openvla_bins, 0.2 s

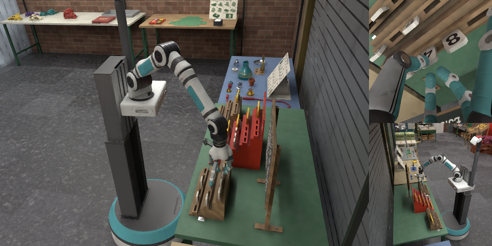R 180 221 1419, 15 85 51, 96 0 -27, 19, tips 0 -17 147, 109 -35 133, 10 14 147, -10 14 146, -113 -36 129. Base. Camera 1144, -5 -84 -54

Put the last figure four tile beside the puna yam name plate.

128 136 132 128 128 128 31 128 128 128 128 128 128 128 128 128 128 128 128 128 128 128 128 128 128
